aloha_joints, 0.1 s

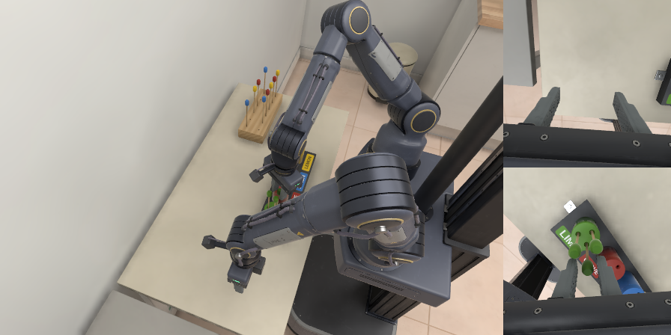R joints -25 52 30 100 -45 59 23, 352 95 180, 1 -1 -100, 85 -53 2, 25. L joints 11 20 -13 119 -24 36 -4, 360 344 147, 0 0 -100, 0 -100 0, 70. Torso joints 583. Base. Camera 252 635 1023, 19 -56 -80, -94 -35 2
[0.189, 0.358, -0.231, 2.073, -0.421, 0.621, -0.066, 0.64, -0.440, 0.911, 0.519, 1.743, -0.789, 1.024, 0.403, 0.23, 0.583, 0.000, 0.000, 0.000]

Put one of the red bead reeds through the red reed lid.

[0.189, 0.357, -0.232, 2.073, -0.421, 0.621, -0.066, 0.64, -0.436, 0.878, 0.537, 1.734, -0.763, 1.060, 0.383, 0.23, 0.583, 0.000, 0.000, 0.000]
